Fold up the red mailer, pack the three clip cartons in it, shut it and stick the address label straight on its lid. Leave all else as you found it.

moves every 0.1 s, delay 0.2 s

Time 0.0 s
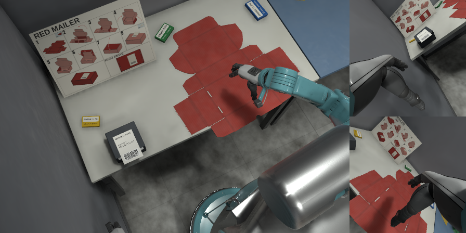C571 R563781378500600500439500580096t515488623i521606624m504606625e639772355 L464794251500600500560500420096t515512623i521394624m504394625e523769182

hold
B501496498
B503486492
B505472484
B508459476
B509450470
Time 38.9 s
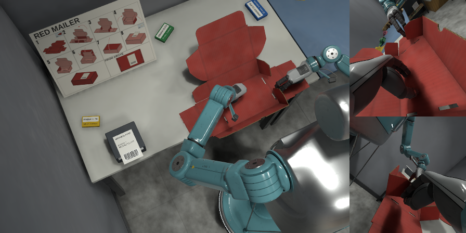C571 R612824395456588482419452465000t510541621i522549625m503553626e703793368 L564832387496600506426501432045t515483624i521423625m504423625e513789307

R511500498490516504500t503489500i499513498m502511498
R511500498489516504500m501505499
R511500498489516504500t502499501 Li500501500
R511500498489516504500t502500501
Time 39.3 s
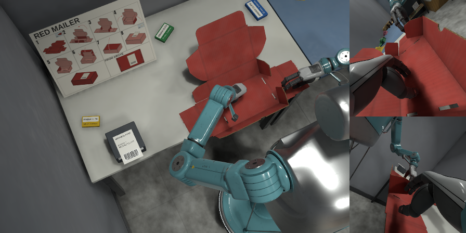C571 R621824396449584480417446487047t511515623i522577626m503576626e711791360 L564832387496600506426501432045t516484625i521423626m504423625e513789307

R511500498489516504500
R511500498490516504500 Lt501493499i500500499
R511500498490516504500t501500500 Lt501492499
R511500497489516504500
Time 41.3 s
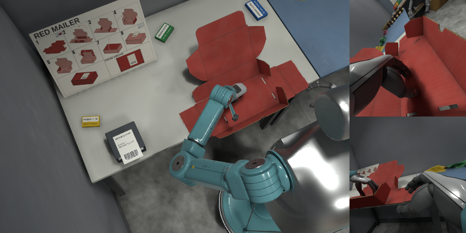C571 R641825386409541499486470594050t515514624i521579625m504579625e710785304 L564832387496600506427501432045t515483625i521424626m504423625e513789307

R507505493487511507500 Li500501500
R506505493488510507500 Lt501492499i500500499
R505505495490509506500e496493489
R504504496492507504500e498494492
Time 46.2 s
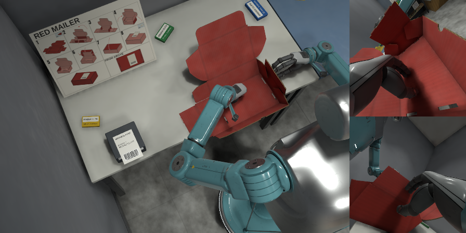C571 R604814408420545460454412492051t515514624i521580626m504579625e681799371 L564832387496600506427501432045t515483625i521423625m504423625e513789307

R493503501
hold
Rm500501500 Li499500501
Ri499500500
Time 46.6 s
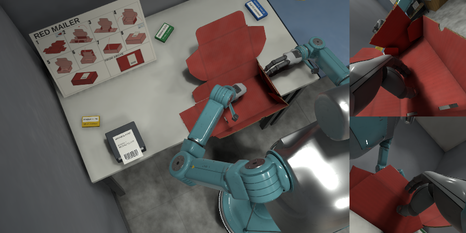C571 R599815408422548461457412478050t515514624i521580626m504579625e675798375 L564832387496600506427501432045t515483624i522423625m504423625e513789307

R501501502t500501500m500499500 Lt501493500i500504500m500503500
R509499506501500498500t501509499i500494499m500497499 Lt500494500i500506500m500504500
R518497510501500497500t501520497i500487498m500493498 Lm500504500
R526495514502500496500t502529493i500481496m500490497 Lt500495500i500506500m500504501
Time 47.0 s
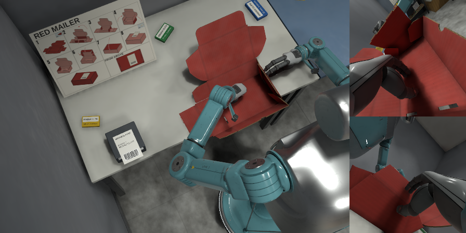C571 R599815408422548461457412478050t515514624i521580625m504579625e675798375 L564832387496600506426502432045t515483624i521424626m504424625e513789307

R530493516502500495500t499495501i500503501m500501501 Li500507500m500504501
R533490517503500493500t499485503m500505502e525487510 Lm500505500
R535487516504500492500m500508503 Lt500498500i500508500m500506500
R535485515505499491500m500503501 Lt500498500i500509499m500506500
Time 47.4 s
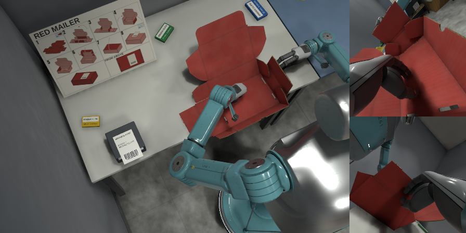C571 R609813413425554462452416476018t516536621i521565623m504571623e682795378 L564832387497600507427502432043t515485625i521426626m504429626e513789307

R530483513505499489500 L497511496i500510499m500505500
R519478508506500487500m500499500 L492500493500501499500t500498500i500510499m500506500
R510474502508500485500 L486491486502502497500i500509499m500506500
R506471498509500484500 L479488476507504493500i500507500m500506500
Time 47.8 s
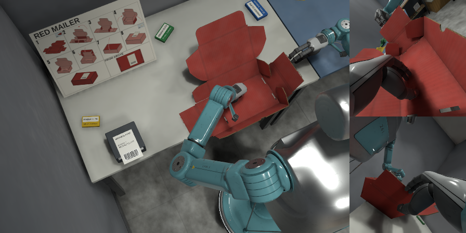C571 R624807419433566466441425470045t515517625i521577626m504578626e693789381 L564832388497600507427503432038t515486624i521429626m504436626e513789307

R502471495508500483500 L474493467510506489500i500506500m500506500
R489477488508501484500 L471500463512507487500i500506500m500506500
R474485481508502485500 L470503462512507486500i500507500m500506500
R458493474506502487500 L470503462512507486500i500506500
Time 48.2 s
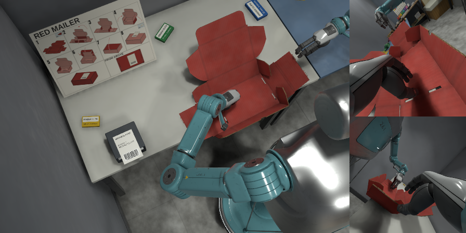C571 R628796419451583475425445463045t515517625i521577626m504577626e702782384 L556829378507599514424515437028t515484625i521440626m504443626e504784293

R448500469505503488500 L469503463512507487500t501494500i500506499m500502499
R444506467505503489500 L469504463513507487500t502477496i499512495m500507497
R446513468506504490500 L473505460513507487500t500494500i500503500m500501500
R451526473507505490500 L481505454511506488500t500494501
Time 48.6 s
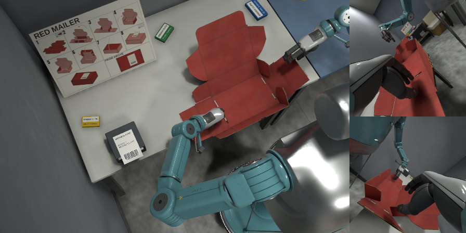C571 R613793410469594485415466461045t515517625i521577626m504577626e698781388 L544829363528592529423539449019t515482624i521447626m504449626e499775272

R458538479507505491500 L492506450508505491500t499499501
R469547486507505492500 L506507449504503495500t500496501
R479551491507505494500 L518507458t500494500i500499500
R486549494506504495500 L528506480t500494500
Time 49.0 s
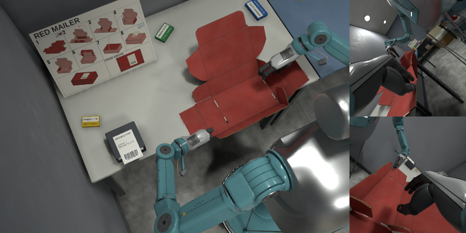C571 R592803399483599496408483464045t515517625i521577626m504577626e683785390 L537831345544580540427558463004t515470624i521451625m504450625e503773258

R488544497505504496500 L531505501t500494500
R490537498505503496500 L528504511t500494500
R493529497504503497500 L521502511t500494500
R496521498 L512501506t500493500
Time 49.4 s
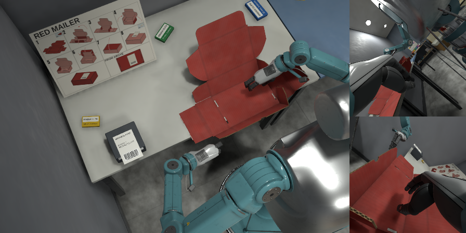C571 R585822397491600505405493469045t515517625i521577626m504577626e678791384 L547833335546579540428560465000t515465625i521453624m504450625e507772251

R499516499 Lt501495498i500499500m500501499
R500513500 Lt501496498m500500499
R500510500 Li500499500
R501511500 Lt501494499i500501500m500501500
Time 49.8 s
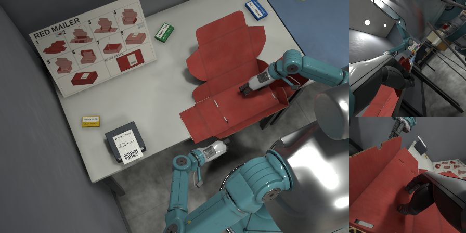C571 R583832396494599509404497471046t515516625i521577626m504577626e676793381 L552834338546579540428560465000t514461625i521452625m504450625e508775252

Rt500502500 Lt501494498m500501500
hold
Rt500503500 Li500501499
Li500502499
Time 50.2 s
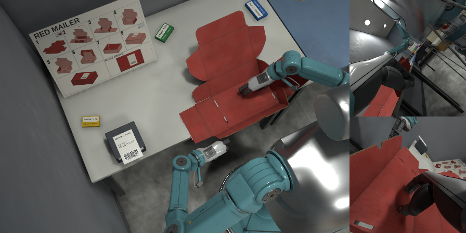C571 R583832396495599509404498472047t515515624i521577626m504577626e675793381 L552834338546579540428560465000t515461625i521451625m504451625e508775252

Rt501503500
Rt501504500 L499501501t501496499
hold
hold
Rt501505501 L492494509500502500500
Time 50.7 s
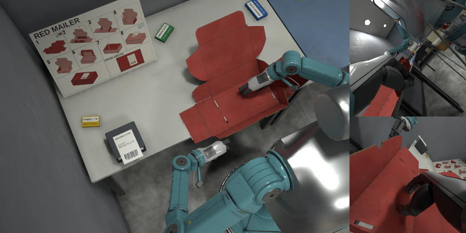C571 R583832396495599509404498472047t515515624i521577626m504577626e675793382 L552834338546579540428560465000t515460624i521450625m504451625e508775252

L485488517500503500500e489499515
L482486523499503500500e486499521
Rt501505500 L483486526497503500500
L488485530495503501500
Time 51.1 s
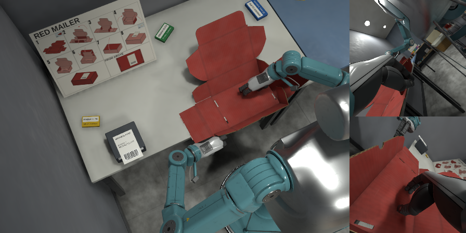C571 R583832396495599510404498472046t515516625i521577626m504577626e675793382 L548831342547579539427560467000t515460624i521450625m504451625e506775255

L495486533493502502500
Rt501505500 L504487534493501504500
L511490532492501505500
L518493529492499505500
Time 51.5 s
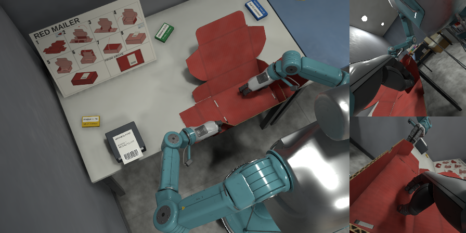C571 R583832396495599510404498472046t515516625i521577626m504577626e675794382 L545825354547583531425556465000t515460624i521450625m504451625e501776266

Rt501506500 L523497526493497505500
L528501521495497504500
L531505515496498504500
L531509507
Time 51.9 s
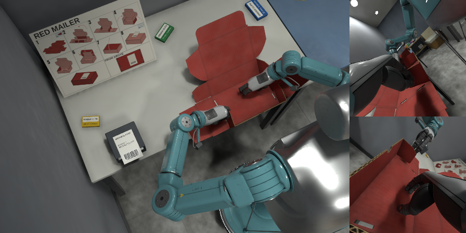C571 R583832396495599510404498472046t515516625i521577626m504577626e675794382 L553823365540589522421546458000t515460624i521450625m504451625e500778278

Ri500500499 L529511500e506508506
Rt501506499 L524512495
L516509494
L502502499
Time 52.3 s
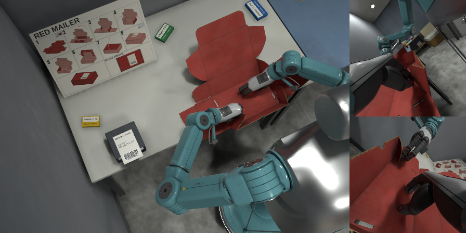C571 R583832396496599510404498472046t515516625i521577625m504577626e675794382 L566826367537591520420542456000t515460624i521450625m504451625e503782284

Ri500500501 L487493506t500496499
Rt501506500 L474489507
L468488502
L466491495501501498500
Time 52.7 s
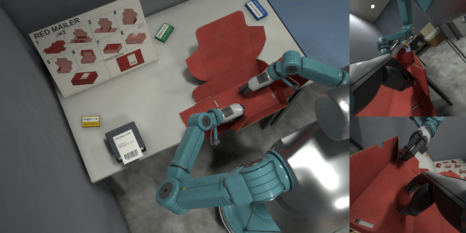C571 R583832396495599510404498472046t515516624i521577625m504577626e675794382 L565826368537591521421542457000t515460624i521450625m504451625e503783284

Rt500507500 L467495491503501496500
L469500497500497494500
L471502507495492493500
L471504513492489492500
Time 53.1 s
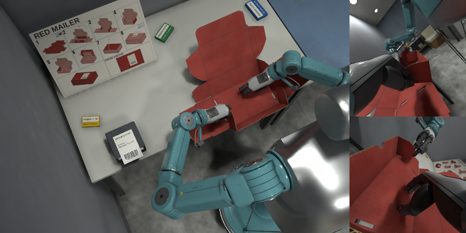C571 R583832396495599509404498472046t515516624i521576626m504577626e675794382 L551822365541589522422546458000t515460624i521450625m504451625e500778280

L469505514491488491500
Ri500501500 L468505514491488491500
Rt501507501 L468505515491487491500
L468505515491487491500
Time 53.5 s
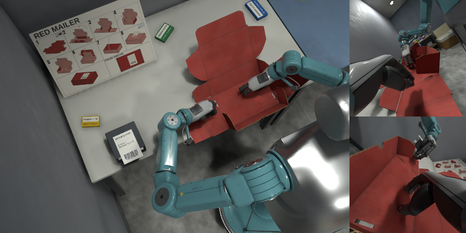C571 R583832396495599509404498472045t515516624i521576626m504577626e675794382 L539824370548585519436549441000t515460624i521450625m504451625e500778280

L468505515491487491500
L467508520491488492500e500500519
L466510526492490493500
Rt501507499 L470513532495493496500
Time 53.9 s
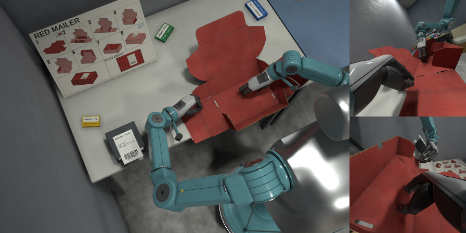C571 R583832396496599510404499472045t515517625i521577626m504577626e675794382 L524826377557580518457547423000t515460624i521450625m504451625e500780287

R501511500 L478515535498496498500
L493513533499499500500
L508509527
Rt500506499i500499500 L516506518
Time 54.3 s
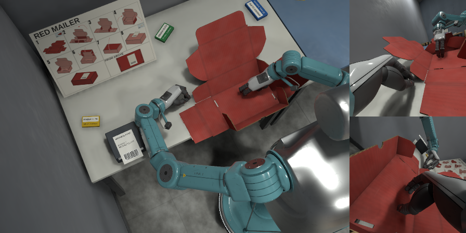C571 R583832396496599510404499472045t515517625i521577626m504577626e675793382 L515830390560578518465546418000t515460624i521450625m504451625e503781301

L518504511
L512502505
hold
L500501501t502485495i499510496m500504498
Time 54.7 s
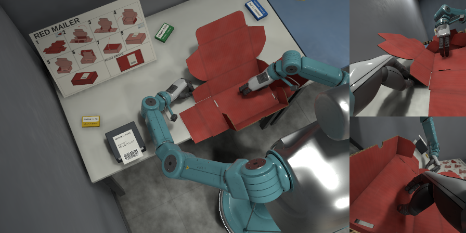C571 R583832396495599510404498472046t515516624i521577625m504577626e675793382 L522832396559579517464545418000t515460624i521450625m504451625e507783309

Lt504474488i498517492m501507496
L500500500t506463479i497525486m501511493
L502494492500498500500t506463478i496526485m501512493
Rt500507500 L505487484501498500500t507465478e488497467
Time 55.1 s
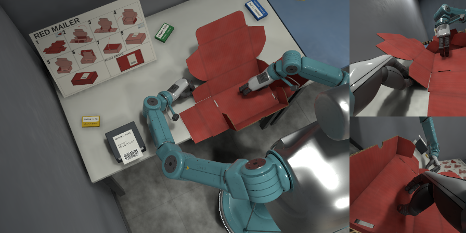C571 R583832396495599509404498472046t515516624i521577626m504577626e675793382 L522832396559579518464545418000t514456623i521450625m505452624e507783308

Ri501499500 L510484477504501502500t507467479i497526485
L514484476507506505500t506470481i497523487m501510494
L518486480508509508500t505478487i498518491m501507496
L520489486509512510500t503489494i499510496m499503499
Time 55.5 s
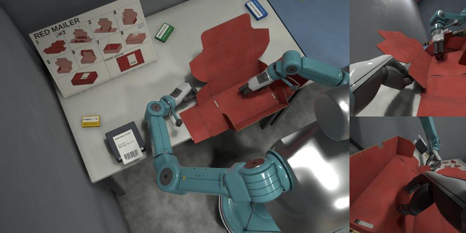C571 R583832396495599509404498472046t515516624i521577626m504577626e675794382 L525827389557580521463547420000t513453622i522452625m504452624e503782298

L524491491508513511500t501492495i500508497m498502499
L527492494507514511500t501500498i501503499m499499500
Ri500500499 L529494501507514511500t500504500i500498500m500497501
Rt499507499 L529497508506514510500i500498501
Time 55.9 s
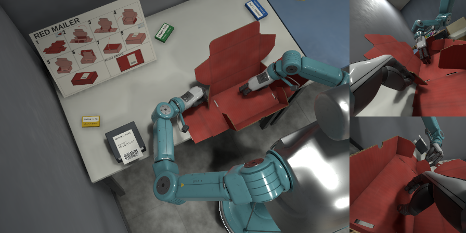C571 R583832396495599509404498472045t515517624i522577626m504577626e675794382 L534822383548585522443549434000t513455622i523452625m503452624e501780290

Ri499500500 L529501514503512508500
Rt500507500 L527505518501509507500e506502528
L523510522m500499501
L517513523
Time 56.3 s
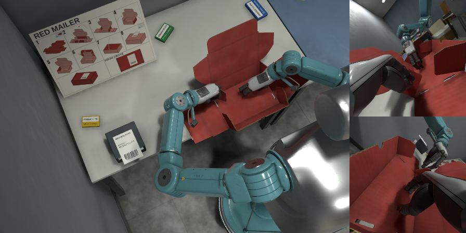C571 R583832396496599510404499472045t515517624i521576625m504577626e675794382 L546822386540590520426544449000t514458622i523449626m503450625e502781296

L511514521t501486495i499510496m500504498
L505512517500500500500t503473486i497519490m501509495
L500503503t504469482i496521488m502511494
L495492489t503479489i498513493m501507496
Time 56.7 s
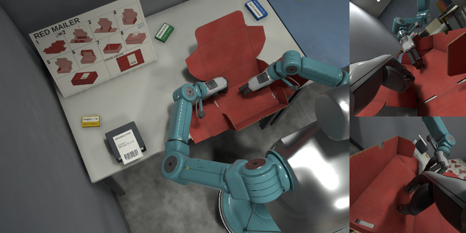C571 R583832396496599510404499472045t515517624i521576625m504577626e675793382 L553827395538590519424542451000t513454620i523453624m503451624e508784308

L488486480t503488494i502507497m502505498
L482487477t502495497i504502500m501503499
L476491479499497497500t501503500i505496502m501501500
L474495483499494494500t499508502i500493503m501499501
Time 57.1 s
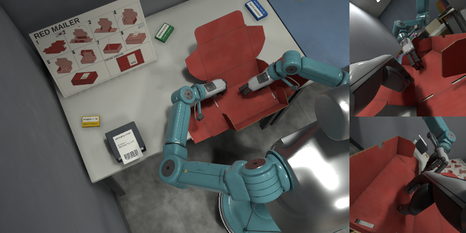C571 R583832396496599510404498472045t515517624i521576625m504577626e675793382 L550823390538591519424542451000t512452620i522455623m502450625e505782303

L482498490499495495500
Lt499505501
hold
L500501501500500500500t501487495i498510496m500505497
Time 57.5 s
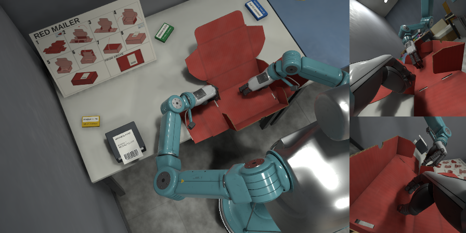C571 R583832396496599510404499472045t515517625i521576625m504577626e675793382 L542821383542589521429546446000t512458621i524449626m503449626e501780293

Lt504473487i497520490m501510494
L499501501500499499500t504471484i496521488m502512492
L496499499499497496500t503484491i499510494m502505496
L493498497498494493500t501507500i503485504m500493500
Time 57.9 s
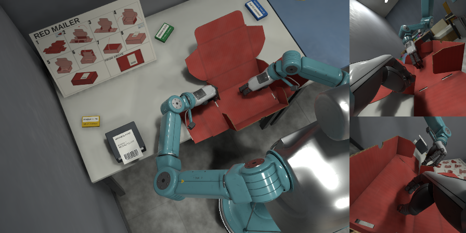C571 R583832396496599510404499472045t515517625i521576625m504577626e675793382 L542821383542588521429546446000t511453619i520456623m501450625e501780293

Rt500506499 L490497495497491490500t501525503i505475505m498486501e497498486
L489496494497489488500t500526503i506472505m500486501
L488495493496488487500t501521504i504483502m501487501
L488494493496487487500t502508502i501494500
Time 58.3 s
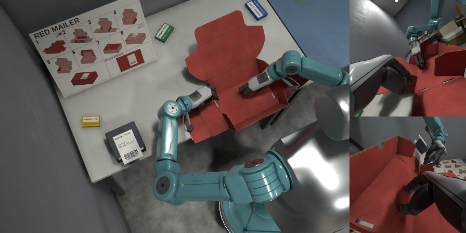C571 R583832396496599510404498472045t515517624i521576625m504577626e675794382 L539819382549584523441552438010t510465620i521440626m503439626e501780290

L488495494496487487500i499500499
Ri501501500 L489496495496488487500t503499501m500499499
L493497498495489486500m500500499
Rt500507500 L498497502494491485500i499500499
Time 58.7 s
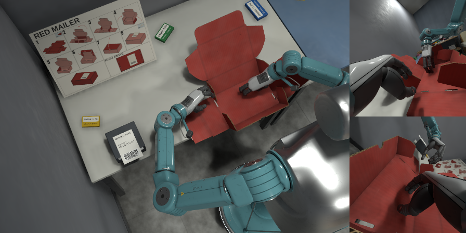C571 R583832396495599509404498472045t515517624i521576625m504577626e675794382 L535816379559575529464557426033t512478623i523430627m503430627e501780281

L502498506494492484500t501499501
L504499508493493484500m500501500
L505499510492493484500
L505499511492494484500t501499500
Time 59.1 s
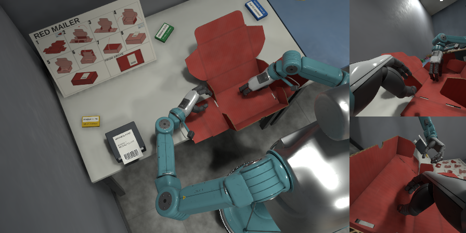C571 R583832396495599509404498472045t515517624i521577625m504577626e675794382 L535814380571563531487555418032t513477624i522430626m503430626e503781278

L506499510492494484500i500501500m501500500
Rt500506500 L506500510492494485500t501499500
Ri500500501 L507500510493493485500
L506500510493493484500
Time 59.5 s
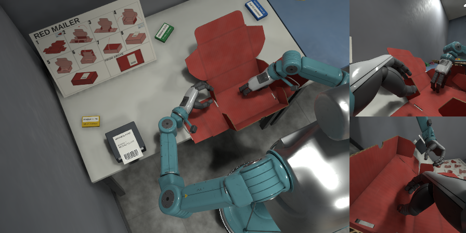C571 R583832396495599510404498472045t515517624i522577625m504577626e675794382 L538813384581549531506545411031t514476624i521430626m504431626e505784280

L506499509492494484500e510509501
Rt500507500i499501500 L506500509492494484500e511510501
L506500510492493485500e512510501
L507500510492493485500
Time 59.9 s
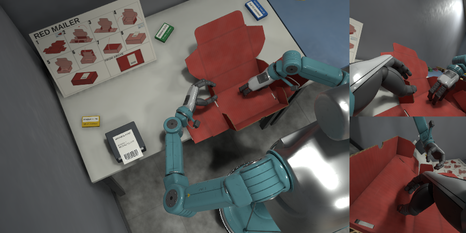C571 R583832396495599509404498472045t515517624i521576626m504577626e675794382 L541812388588534534524532408030t515476624i521431626m504431626e508788281

Ri500501500 L507499509493494485500
L506500508493494485500
L506500508493495487500e509507500
L505500507494496489500e509507500
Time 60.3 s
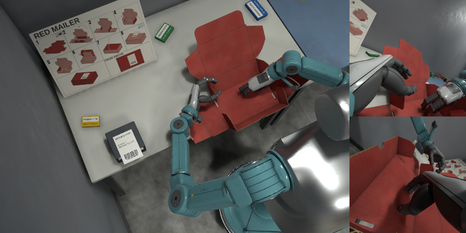C571 R583832396495599509404498472045t515517624i521577626m504577626e675793382 L544811391590518540537515408030t515476624i521431626m504431626e512791281

L504500506496496491500e505504500
L503501504496496492500
L504507499494498494500
Rt501506500 L505513493493499496500
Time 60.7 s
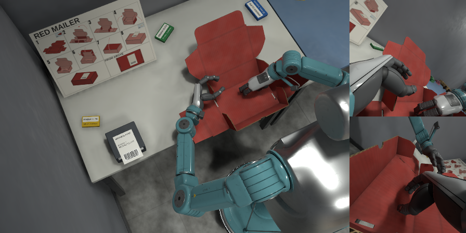C571 R583832396495599509404498472045t515517624i521577626m504577626e675794382 L546810394589507544544501410030t515476624i521431626m504431626e515793281

Ri501501499 L506510487
L508504483499500499500
L509501482
Ri500500501 L510502481498500499500
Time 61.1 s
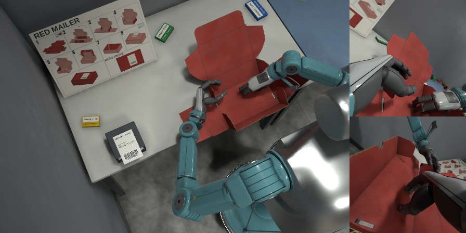C571 R583832396495599510404498472045t515517625i521577625m504577626e675794382 L549813390589505546546492411030t515476624i521431626m505430626e515793278

L510504481494500497500m499501499
L510506481491500495500
L508508484489500494500
Ri500499500 L506509488488499493500m498500500
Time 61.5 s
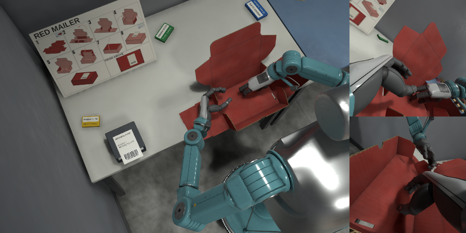C571 R583832396495599510404498472046t515517625i522578626m504577626e675794382 L553813382589506545546488412030t515476624i521431626m505431625e515791271

L502507495491499495500
Ri500499499 L500507498m498498501
Ri499499499
L500508499m497499501
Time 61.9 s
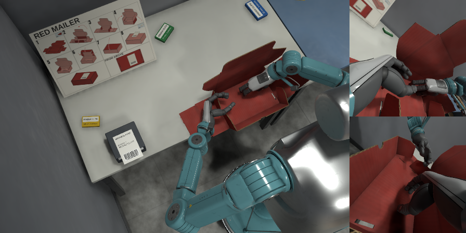C571 R583832396495599510404498472046t515517625i521577626m504577626e675794382 L555813378589506546546476414029t515476624i521431626m506432625e510786268

R501509500i500497500m500496499 Lm496499500
R502499498496497504500t500506500i500496501m500494500
R504487495493495508500m500494500
R506471493491494512500t501505500i500495500m500495500 Lm496499500
R508462491490493513500t500505500i500494500m500494500
